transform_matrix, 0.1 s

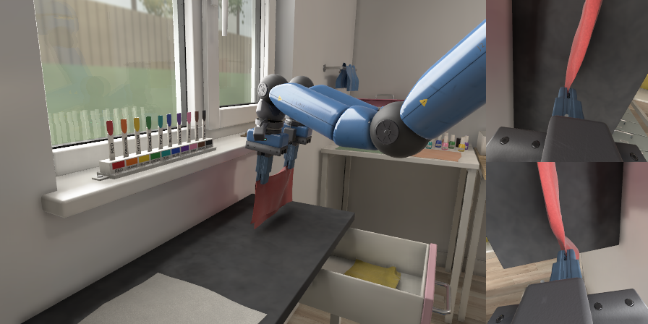R 636 -165 925, 12 1 -99, 99 1 12, 2. L 635 16 925, 12 0 -99, -99 -2 -12, 2. Base. Camera 260 771 1163, 48 -84 -23, -87 -50 0
right matrix: -0.014 0.993 0.117 0.636 1.000 0.013 0.005 -0.165 0.004 0.117 -0.993 0.925; gripper: 0.002
left matrix: 0.015 -0.993 0.117 0.635 -1.000 -0.015 -0.001 0.016 0.003 -0.117 -0.993 0.925; gripper: 0.002
base: 0.000 0.000 0.000

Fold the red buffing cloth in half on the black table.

right matrix: -0.005 0.994 0.109 0.642 1.000 0.005 0.000 -0.165 -0.001 0.109 -0.994 0.924; gripper: 0.000
left matrix: 0.006 -0.994 0.112 0.643 -1.000 -0.006 0.006 0.016 -0.005 -0.112 -0.994 0.925; gripper: 0.000
